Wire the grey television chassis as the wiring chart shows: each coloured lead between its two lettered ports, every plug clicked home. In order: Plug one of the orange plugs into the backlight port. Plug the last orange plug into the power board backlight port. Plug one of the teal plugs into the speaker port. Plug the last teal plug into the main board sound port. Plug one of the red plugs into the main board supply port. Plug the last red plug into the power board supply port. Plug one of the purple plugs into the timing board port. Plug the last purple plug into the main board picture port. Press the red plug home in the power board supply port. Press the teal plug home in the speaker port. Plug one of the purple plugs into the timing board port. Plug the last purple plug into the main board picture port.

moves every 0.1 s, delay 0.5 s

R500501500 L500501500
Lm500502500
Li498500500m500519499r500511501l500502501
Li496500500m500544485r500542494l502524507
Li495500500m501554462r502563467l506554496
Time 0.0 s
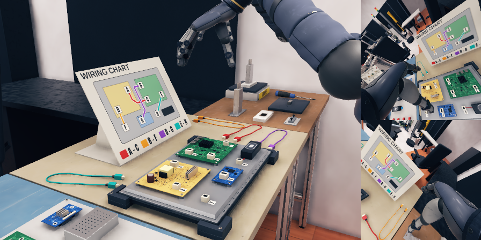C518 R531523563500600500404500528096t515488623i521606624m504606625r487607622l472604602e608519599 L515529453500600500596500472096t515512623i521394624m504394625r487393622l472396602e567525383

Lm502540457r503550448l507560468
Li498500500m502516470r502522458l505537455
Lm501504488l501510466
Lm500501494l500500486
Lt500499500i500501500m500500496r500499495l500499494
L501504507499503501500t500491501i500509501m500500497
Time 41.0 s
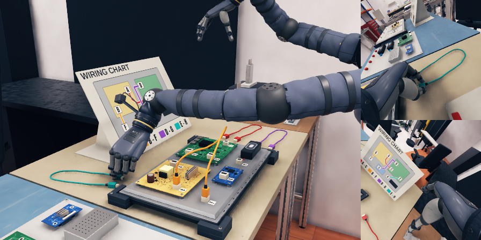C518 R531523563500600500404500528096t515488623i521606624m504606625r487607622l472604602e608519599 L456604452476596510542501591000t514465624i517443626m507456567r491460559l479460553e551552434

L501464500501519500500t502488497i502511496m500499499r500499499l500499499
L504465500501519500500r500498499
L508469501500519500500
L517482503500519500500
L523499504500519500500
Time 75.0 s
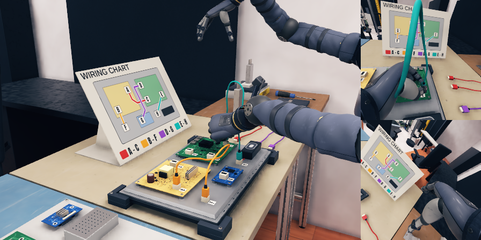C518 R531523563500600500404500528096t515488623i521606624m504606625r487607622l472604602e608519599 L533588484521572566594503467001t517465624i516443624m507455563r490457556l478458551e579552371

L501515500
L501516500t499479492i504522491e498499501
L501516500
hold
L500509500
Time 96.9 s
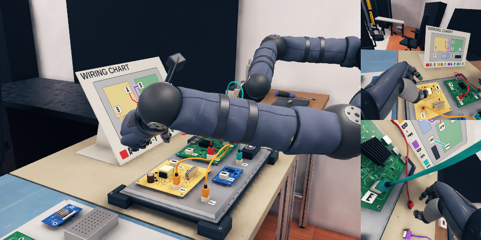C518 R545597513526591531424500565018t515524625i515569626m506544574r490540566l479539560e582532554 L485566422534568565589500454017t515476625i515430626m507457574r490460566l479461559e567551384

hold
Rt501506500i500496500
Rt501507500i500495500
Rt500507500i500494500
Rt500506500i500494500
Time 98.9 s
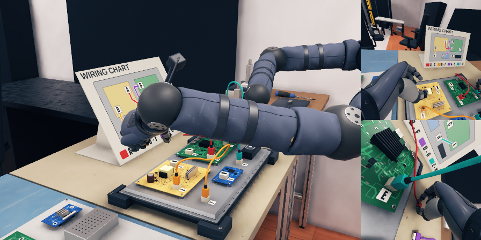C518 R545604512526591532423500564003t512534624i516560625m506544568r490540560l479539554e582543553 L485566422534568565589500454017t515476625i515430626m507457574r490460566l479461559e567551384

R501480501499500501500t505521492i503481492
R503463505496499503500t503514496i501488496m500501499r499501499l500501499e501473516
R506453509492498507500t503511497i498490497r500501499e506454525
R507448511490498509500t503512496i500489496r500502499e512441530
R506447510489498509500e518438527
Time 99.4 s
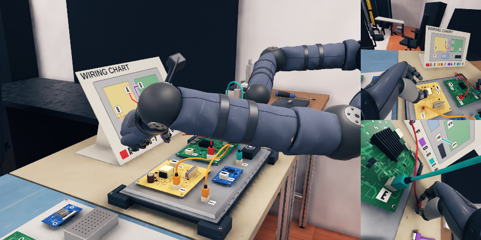C518 R545604512527591532423500564004t515533624i516560625m506544563r491541557l479541552e582543553 L485566422534568565589500454017t515476625i515430626m507457574r490460566l479461559e567551384

R495452500488499509500t502515495i502486495e517449517
R481462485488499509500t502517494i503484494e509471503
R469472474488498509500t501515495i502486495
R463481469488498509500t501512497i502489497
R461486468488498510500
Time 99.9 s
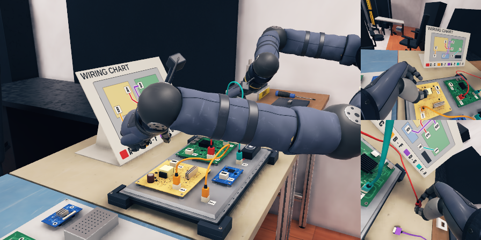C518 R547582515515597521422499562005t517533624i515561625m506545562r490543556l478542551e585525563 L485566422534568565589500454017t515476625i515430626m507457574r490460566l479461559e567551384

R462488468488498510500t501515495i502486495
R462489468488498510500t502517494i503483494e492512481
R462489467488498510500t502519493i503481493e492513479
R461492466488498510500t503521492i504479492
R461493465488498510500t503523490i504477490
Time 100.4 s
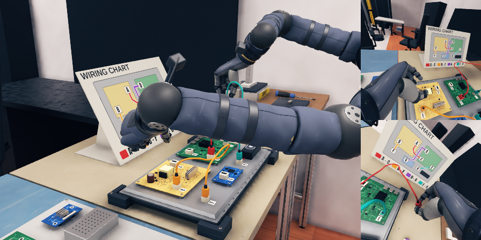C518 R532564503498600499420500560005t516533624i516561625m506545562r490543556l478542550e588512563 L485566422534568565589500454017t515476625i515430626m507457574r490460566l479461559e567551384

R463496464487498510500
R464501463487498510500t503522491i500476489
R467509462487498510500t506521492
R471516460487498510500t509521492i497476489
R480526462487498510500
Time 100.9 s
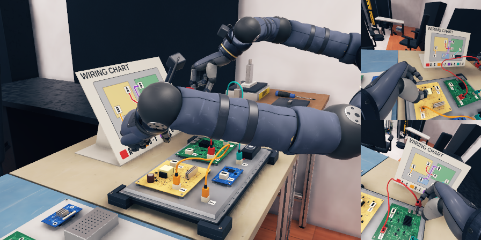C518 R511558485482596477418499557004t516534624i518561626m506545562r490543556l478542550e584517552 L485566422534568565589500454017t515476625i515430626m507457574r490460566l479461559e567551384

R494538467488498510500t511522492i499477490
R505547474487499509500t510523491i503478491
R512552481487499509500
R511548487489498507500t505524490i497476489
R505537491494498504500t508516494i489483492e503531502
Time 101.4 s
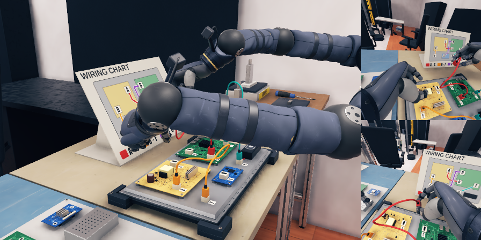C518 R493560463469583454416498554002t512535624i519560625m506545562r490543556l478542550e582525535 L485566422534568565589500454017t515476625i515430626m507457574r490460566l479461559e567551384

R500522495498500502500t510512496i491485494e503522497
R499510498t507510497i498490496
Rt500512496i500491497
Rt495512497i502490497
Ri502489497
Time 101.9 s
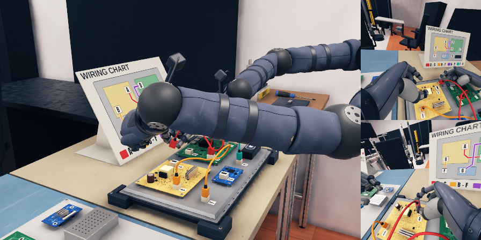C518 R495583451459567437415497552002t513536623i523560626m506545562r490543556l478542550e582542534 L485566422534568565589500454017t515476625i515430626m507457574r490460566l479461559e567551384

hold
hold
hold
hold
hold
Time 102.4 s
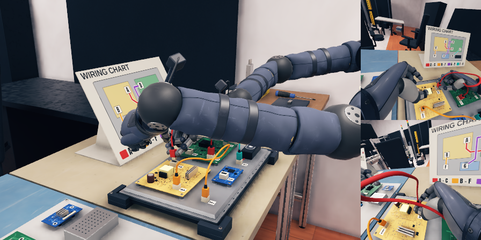C518 R495587450458566437415496552005t518533624i516561625m506545562r490543556l478542550e582548533 L485566422534568565589500454017t515476625i515430626m507457574r490460566l479461559e567551384

hold
hold
hold
hold
R501503501503497502500
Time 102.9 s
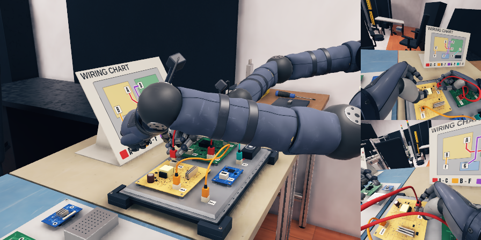C518 R495587450458566437415496552005t515533625i516561626m506545562r490543556l478542550e582548533 L485566422534568565589500454017t515476625i515430626m507457574r490460566l479461559e567551384

R501504501506495504500e500503503
R501504501505496503500e500505502
R501505501e500505501
R500504501e500505500
hold
R500505500t501514495i502486495
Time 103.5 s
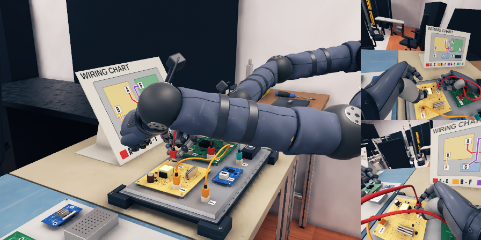C518 R495588450459567438413493550005t515534625i516561626m506545562r490543556l478542550e582548533 L485566422534568565589500454017t515476625i515430626m507457574r490460566l479461559e567551384

R499506500t501516494i502484494
R500507500t501518493i503481493
R500507500t501520492i503479492
Rt501522492i504477491
Rt500523491i504476490
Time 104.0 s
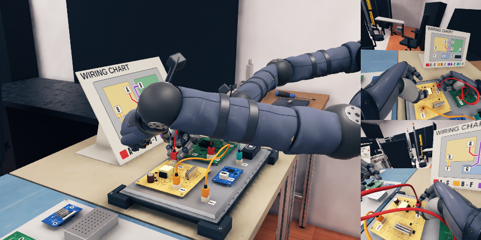C518 R495589451459568439412490547004t516534625i516561626m506545562r490543556l478542550e583551534 L485566422534568565589500454017t515476625i515430626m507457574r490460566l479461559e567551384

hold
Rt501523491i498476489
hold
R499506500
hold
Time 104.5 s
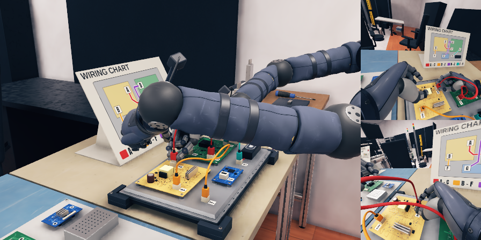C518 R496590451459568439412490547003t517535624i521560626m506545562r490543556l478542550e583552533 L486566422534568565589500454017t515476625i515430626m507457574r490460566l479461559e567551384

hold
hold
hold
hold
hold
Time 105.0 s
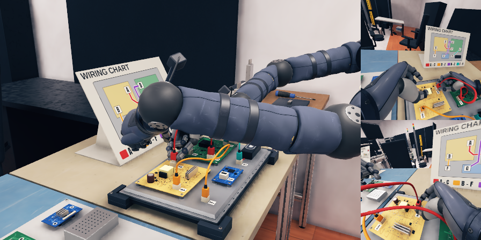C518 R495589451459567439413490547003t516534624i515560625m506545562r490543556l478542550e583552533 L486566422534568565589500454017t515476625i515430626m507457574r490460566l479461559e567551384

hold
R500507499501500500500
R500508499
R500509499
R500510499
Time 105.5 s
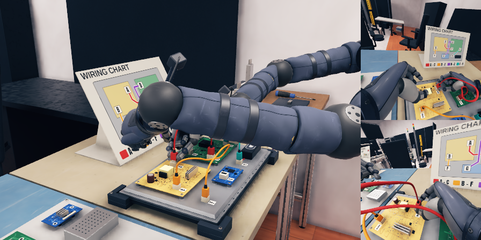C518 R495589451459567439413490547003t516534624i516560625m506545562r490543556l478542550e583552533 L486566422534568565589500454017t515476625i515430626m507457574r490460566l479461559e567551384

R500511499
R500513499
R500514498t499523491
R499515498
R499513498
R499511499t500523491
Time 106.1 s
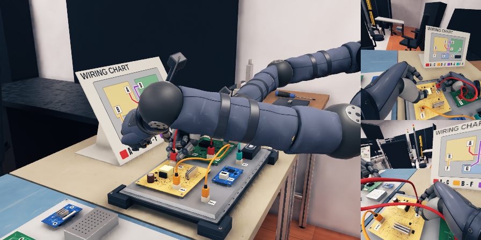C518 R495590451458567439413489547003t517534624i516560625m506545562r490543556l478542550e583552533 L486566422534568565589500454017t515476625i515430626m507457574r490460566l479461559e567551384

R499507499
R499503499
R499501499
R500499499
R500501499
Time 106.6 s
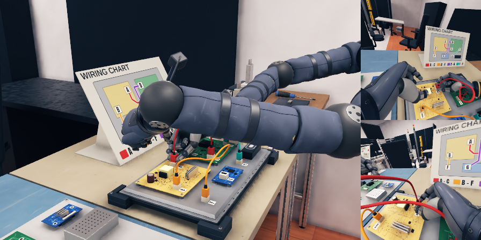C518 R495591451458567439413488547003t518535624i516560625m506545562r490543556l478542550e583553533 L486566422534568565589500454017t515476625i515430626m507457574r490460566l479461559e567551384

R500503499t501520493i504480492
Rt500518494i503482494
Rt500520493i503480492
Rt501522491i503477490
Rt501523491i504476490
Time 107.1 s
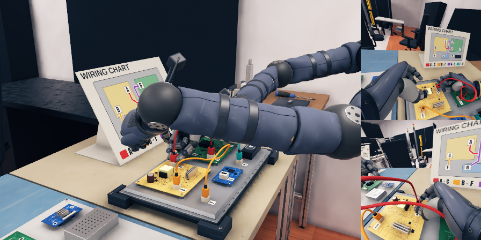C518 R495591451459568439413489547003t517535624i516560625m506545562r490543556l478542550e583552533 L485566422534568565589500454017t515476625i515430626m507457574r490460566l479461559e567551384

R500501500
hold
hold
hold
Rt501521492 Lt500499500i500501500
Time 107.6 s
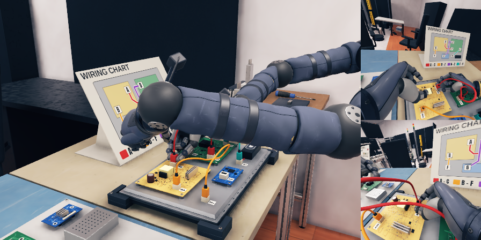C518 R495591451459568439413489547003t517535624i516560625m506545562r490543556l478542550e583552533 L485566422534568565589500454017t515476625i515430626m507457574r490460566l479461559e567551384

R498501498t500509498i496491497
R498501498500500501500t500499500i500501500
R499502498t500499500i501502500
Rt501498500i502503500
Rt501497500i502504500
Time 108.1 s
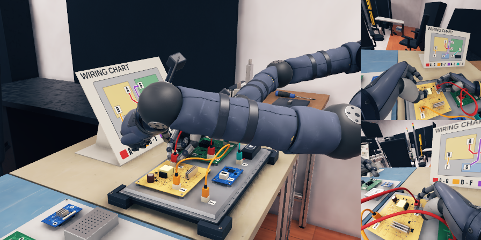C518 R496591451459568440413490548003t519534624i525559626m506545562r490543556l478542550e583552533 L485566422534568565589500454017t515476625i515430626m507457574r490460566l479461559e567551384

Rt499493499i498508500m500499504r500498504l500499503
Rt497494500i494506500m500498507r500499504
Rt497496500i493504500m500499508r500498507l501498506
Ri495501500m500500507r500500504l500499503
Rt499500500i497500500m500500505r500500503
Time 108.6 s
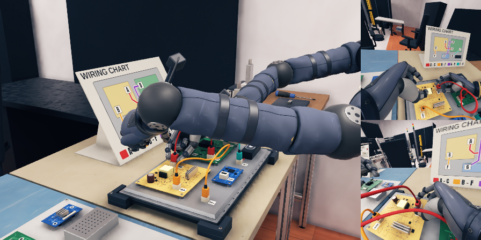C518 R495592450458568440413489548008t519531625i525562626m506545562r490543556l478542550e583553533 L485566422534568565589500454016t515475625i515431626m507457574r490460566l479461559e567551384

Rt499500500i497500500r500500502l500500502
R500500500r500500502
Rm500500501r500500502
Rl501500502 L501500500
Rr500499501 L505489502497500502500
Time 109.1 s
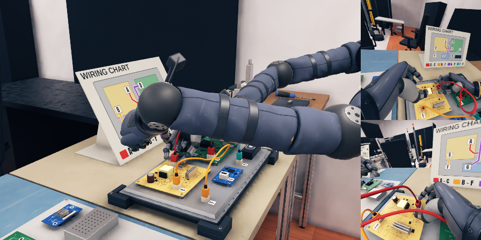C518 R495592450458568440413489548017t516524625i518569626m506544572r490541563l478540556e583553533 L485566422534568565589500454016t515475625i515431626m507457574r490460566l479461559e567551384

R501500501 L510475505493501504500
R501492507 L517462508489501506500
R500481516 L523455511486501507500
R499470523500498500500 L529457517485501508500
R500462525501496499500 L535465524485501508500
R500456522502494499500 L539476530485501508500
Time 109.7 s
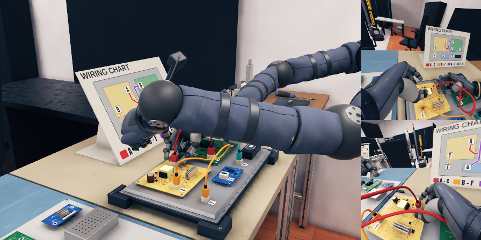C518 R495592450458568440413489548017t515524625i515569626m507543574r490541565l479539559e583553533 L486564422533569564589500454016t515475625i515431626m507457574r490460566l479461559e568550382

R501453517503492498500 L542485534486501508500
R501451513503490498500 L544492536486502508500e505489494
R502451512503490498500 L544495537486502508500
R504453515503490498500 L544495537486502508500
R507457520504490498500 L544496538485502508500
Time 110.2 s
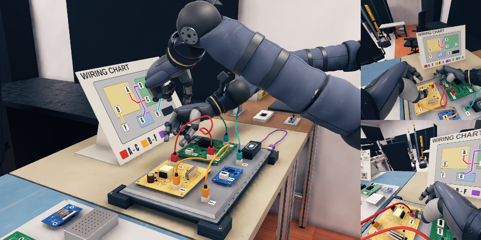C518 R495579459460568439412489545017t515524625i515569626m507543574r490540566l479540559e582545543 L499544429524587544588500452016t515475625i515431626m507457574r490460566l479461559e574543374

R512472530504490499500 L543497538485501508500
R518489539503491499500 L543498538486501508500
R521504545503491499500 L543502539486501508500
R521513544503490499500 L541506539485502508500e475472538
R517515535503492499500 L538515539485502508500e480461540
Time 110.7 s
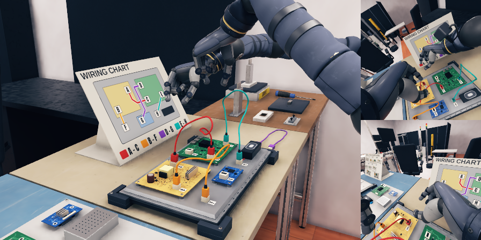C518 R497553467473573437405490529017t515524625i515569626m507543574r490540566l479540559e583528554 L522539447510598518587501450016t515475625i515431626m507457574r490460566l479461559e576538372

R512512524502494499500 L535524538486501508500e484457542
R507507512 L532531536486501508500e487456549
R502503504501499499500 L529534535486501508500e490456558
L528536535486501509500e496456569
L528537535486501509500e504458578
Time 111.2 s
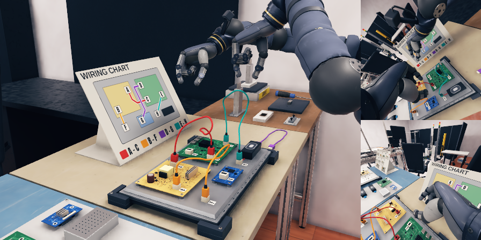C518 R506548487485577439401490511017t515524625i515569626m507543574r490540566l479540559e590525575 L544539467494599490586501449016t515475625i515431626m507457574r490460566l479461559e563529387

R501501501 L527538534486501509500e510467584
L526540533486501508500e512487587
L524544530486501508500
L520547525486502509500e509534576
L515551519488502508500e505549560
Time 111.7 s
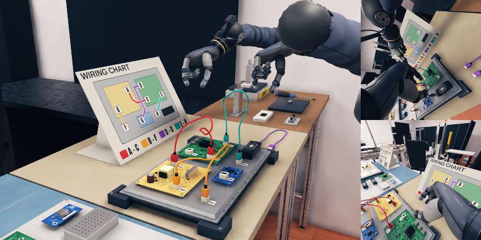C518 R510551493490579440401491506017t515524625i515569626m507543574r490540566l479540559e593527581 L560554486477591464585500447016t515475625i515431626m507457574r490460566l479461559e557506417

L510554513491501506500
L506545507495501504500
L504532504
L502518502e500514504
hold
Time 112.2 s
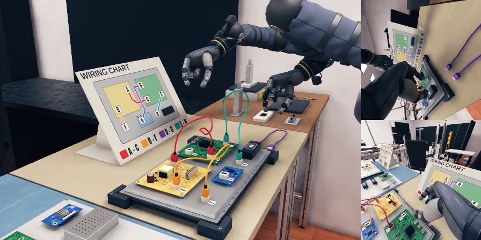C518 R510551494489579440401491506017t515524625i515569626m507543574r490540566l479540559e593527581 L573576501462573442584500445016t515475625i515431626m507457574r490460566l479461559e562505463

hold
hold
L500507499
R500501500 L499513497
L498518496e496514498
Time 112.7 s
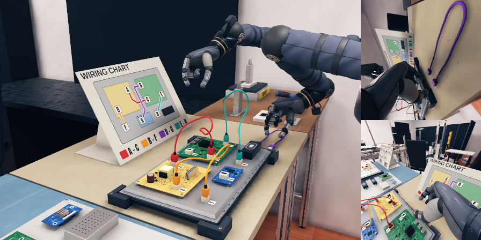C518 R510551494489579440401491506017t515524625i515569626m507543574r490540566l479540559e593527581 L576595505457564436583500445016t515475625i515431626m507457574r490460566l479461559e565523478

L498520497e495518497
L499518498e497516498
L500513499
hold
L501503500500500499500
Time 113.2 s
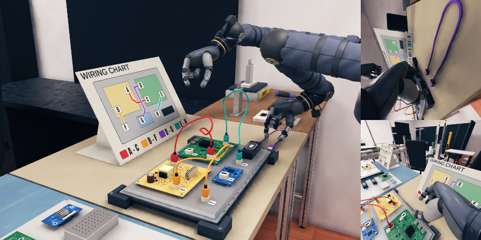C518 R510550494489579440401491506017t515524625i515569626m507543574r490540566l479540559e593527581 L575598505458565437583500444016t515475625i515431626m507457574r490460566l479461559e564525477

Lt500496500i500506500
Lt501495500i501507500
Lt501495500i501508500
Lt501495500i502510499
Lt500495500i501510499
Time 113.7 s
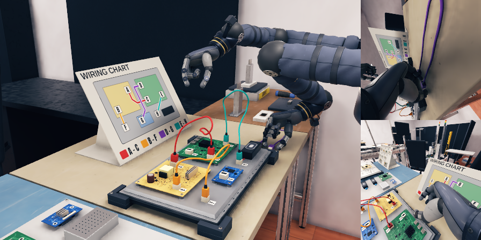C518 R510551494489579440401491506017t515524625i515569626m507543574r490540566l479540559e593527581 L575605504458565437583500444016t514474624i515431626m507457574r490460566l479461559e563532477

Lt500495500i501510499
Lt500499500i501505499
Lt501491497i502514496m500500499r500500499l500500499
Lt502482493i504522491m500500497r500500497l500500497
Lt503476490i505527488
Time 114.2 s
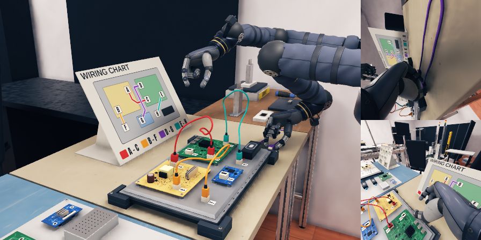C518 R510551494489579440401491506017t515524625i515569626m507543574r490540566l479540559e593527581 L575605504458565437583500445008t515469625i515436627m507457574r490460566l479461559e563532477

Lm500500497r500500497l501500497
Lt503476491i505527488m500500497r500500497
Lm500500497l501499498
Lm500500497r500500497l500500498
hold
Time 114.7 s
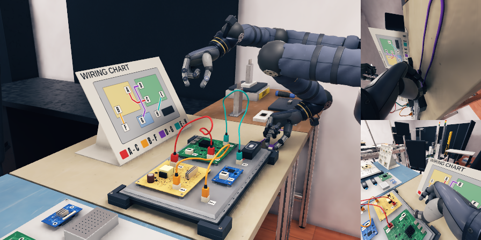C518 R510551494489579440401491506017t515524625i515569626m507543574r490540566l479540559e593527581 L575605504458565437583500444003t515466624i515439627m507457573r490460565l479461558e563532477

L501500499m500500497r500499497l500500498
L500488498501500499500e498487495
L498474496502499498500t502480492i504524490m500500497r500499498l500499498e495474488
L495464490507499495500t501487496i502517494r500499498e485474468
L491460483513499492500t501489497i502514495m500499498l500499499e479471448
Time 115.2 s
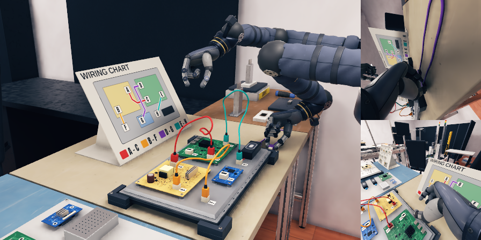C518 R510551494489579440401491506017t515524625i515569626m507543574r490540566l479540559e593527581 L575605504458565437583500445003t515466624i516440626m507457568r490460560l479460554e563532477

L487460478516499490500t502487496i503515495r500499499l500499499e481468436
L486461476516499490500t502484495i503517494m500499499r499498499
L486464474515499490500t503481494i503519493
L484467471515499490500t503479493i503522492
L482474466516499490500t503477491i504524490
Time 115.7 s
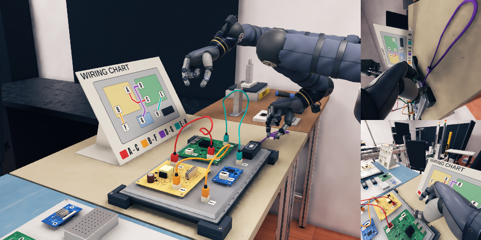C518 R510551494489579440401491506017t515524625i515569626m507543574r490540566l479540559e593527581 L574593501462572442584500445003t515467624i515440626m507456564r490459557l478459551e560524471

L479482461516498491500t503475490i504526488
L478490458516498491500
L477495458516499490500
L477498457516499490500e553527413
L477500457516498491500e561525424
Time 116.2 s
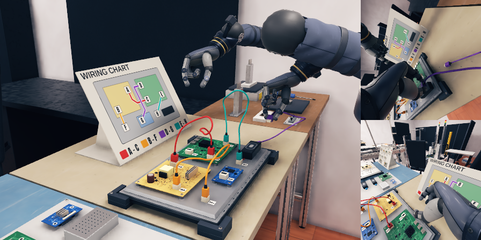C518 R510551494489579440401491506017t515524625i515569626m507543574r490540566l479540559e593527581 L566573488478592466584500446004t515466624i516441626m507455563r490457556l478458551e553513430

L477501457516498491500
L477501457516499491500
L477502457517499491500
L477502457517499491500t505475490
L477503457516499491500
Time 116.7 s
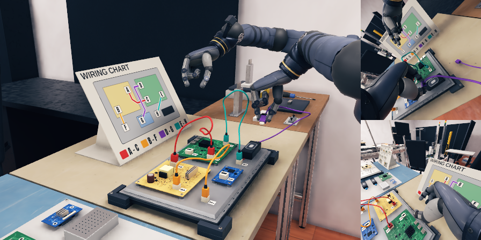C518 R510551493489579440401491506017t515524625i515569626m507543574r490540566l479540559e593527581 L555569467496600495586501448003t514467624i517441626m507455563r490457556l478458551e570523379

L477505458516499492500
L478510460516499492500
L481517463516499491500
L486530472517499491500
L491539482516499492500
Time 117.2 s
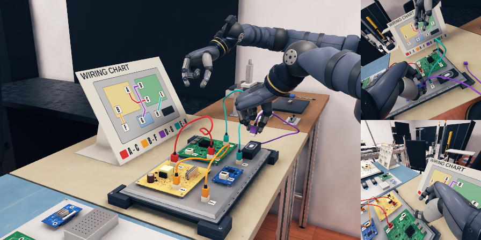C518 R510551493489579440401491506017t515524625i515569626m507543574r490540566l479540559e593527581 L543569445513596526587502451003t515467624i517441626m507455563r490457556l478458551e602535355

L495537491510499495500
L496527498505500498500
L490514505
L483505511t505478492i503522491
L480501512t501486495i501516494
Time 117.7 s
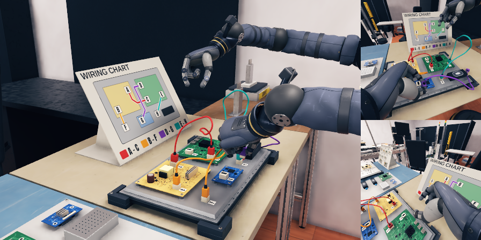C518 R510551493489579440401491506017t515524625i515569626m507543574r490540566l479540559e593527581 L534578427526580554588502453003t515467624i517441626m507455563r490457556l478458551e612537352

L483501510t501488496i499514495
L491501506
hold
hold
L500501500
